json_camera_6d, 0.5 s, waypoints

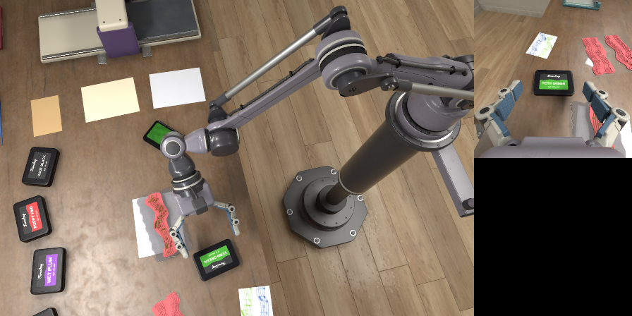R -55 190 810, 31 91 28, -91 37 -19, 106. Camera 879, 4 -36 -93
{"arm": {"position": [-0.055, 0.190, 0.810], "rotation": [0.271, 0.195, -0.942, -0.911, 0.367, -0.186], "gripper": 0.106}}

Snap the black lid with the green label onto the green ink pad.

{"arm": {"position": [-0.047, 0.225, 0.830], "rotation": [0.271, 0.196, -0.942, -0.913, 0.363, -0.187], "gripper": 0.106}}
